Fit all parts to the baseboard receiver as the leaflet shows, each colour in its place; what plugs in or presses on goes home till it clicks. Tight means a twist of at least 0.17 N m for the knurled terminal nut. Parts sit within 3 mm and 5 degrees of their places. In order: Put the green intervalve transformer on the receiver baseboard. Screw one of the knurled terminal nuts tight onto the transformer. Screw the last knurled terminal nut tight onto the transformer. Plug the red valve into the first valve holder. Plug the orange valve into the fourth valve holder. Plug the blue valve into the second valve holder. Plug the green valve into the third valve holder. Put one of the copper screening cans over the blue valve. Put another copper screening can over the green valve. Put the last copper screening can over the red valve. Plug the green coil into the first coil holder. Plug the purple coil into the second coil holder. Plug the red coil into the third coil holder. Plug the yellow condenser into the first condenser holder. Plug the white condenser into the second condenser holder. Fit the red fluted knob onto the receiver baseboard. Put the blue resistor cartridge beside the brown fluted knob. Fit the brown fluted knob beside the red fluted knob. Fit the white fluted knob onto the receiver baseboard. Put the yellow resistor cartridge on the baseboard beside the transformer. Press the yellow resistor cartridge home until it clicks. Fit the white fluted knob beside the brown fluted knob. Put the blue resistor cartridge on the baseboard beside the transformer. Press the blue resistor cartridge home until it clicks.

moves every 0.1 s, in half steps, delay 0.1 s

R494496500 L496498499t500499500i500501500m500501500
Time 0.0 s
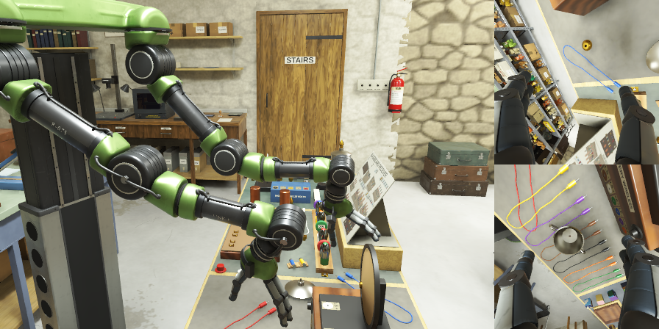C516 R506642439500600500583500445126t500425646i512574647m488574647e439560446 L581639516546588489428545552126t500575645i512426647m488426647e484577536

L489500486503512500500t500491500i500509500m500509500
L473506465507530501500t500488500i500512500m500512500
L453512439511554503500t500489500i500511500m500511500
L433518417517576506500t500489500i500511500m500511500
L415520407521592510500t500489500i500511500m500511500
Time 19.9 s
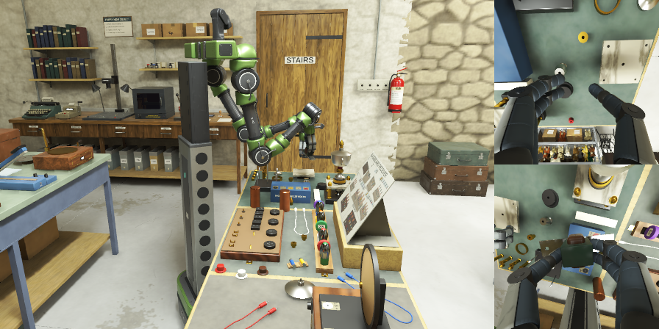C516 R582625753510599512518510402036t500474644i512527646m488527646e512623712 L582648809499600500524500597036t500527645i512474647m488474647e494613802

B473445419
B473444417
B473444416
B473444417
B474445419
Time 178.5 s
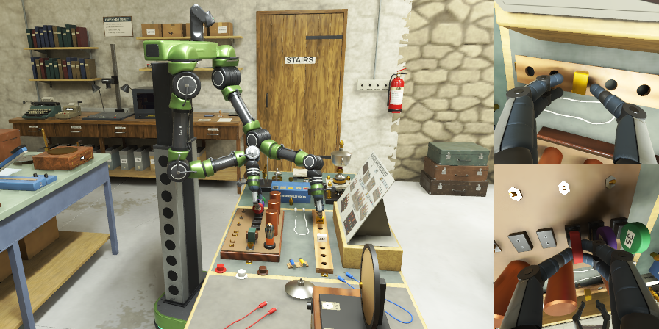C516 R510670661515598509513489598007t500488643i512512646m488513646e419624657 L582679659519597517491519402039t500529645i512472647m488473646e511606725

R499498501t500501500i500499500m500499500 L496530499t500497500i500503499m500503500
R499496501t500499500i500501500m500501500 L494540500t500492498i500507498m500506499
R499492501t500499500i500502500m500502500 L496540501t500497500i500504500m500502500
R499472501 L499528501t500491500i500510500m500509500
R499454499 L499516501t500496500i500502500m500503500
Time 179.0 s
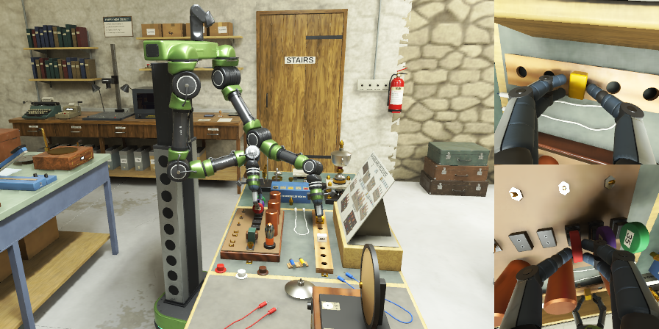C516 R510669661515598509514489598012t500486643i512515647m488515647e420624657 L582685659519597517491519402030t500524645i512477646m488476646e512604724

R497448483500502500500 L499506501t500483494i500513496m500513496
R493456462500508500500 Lt500497499i500503499m500502499
R487462425500520497500t500499501i500502500m500502500 Lt500485494i500514496m500512496
R482462393500534497500t500497502 L499498501t500474487i500523491m500522492
R480460367499550496500t500496502i500502500 L499488501t500468482i500528488m500527489
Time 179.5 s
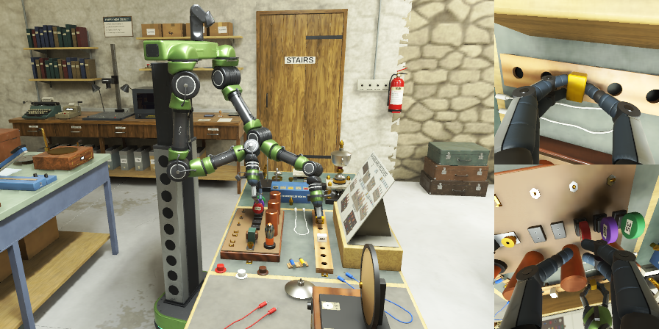C516 R509660654517598508520488597013t500486643i512516647m488516646e420624658 L582686659519597517491519402021t500519644i512481646m488480645e512604723

R478458354496558496500 L499476501
R479460347493562493500t500498501 L499458501t500469483m500525489
R478462346491562492500 L497442503
R477468347491558492500t500499500 L490412501
R478474354491550494500 L483380500
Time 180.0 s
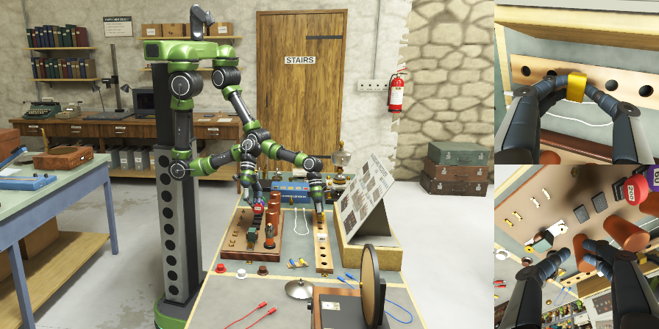C516 R505652623522597499556488582018t500482645i512517647m488517646e423624662 L582679659519597517491519402020t500518643i512481646m488481645e511605725

R481488377497538500500 L469356497
R487500405500526503500 L455348495500500500500
R491504443501514504500 L433350493
R496504473 L412358489
R497500492 L391374488500500500500
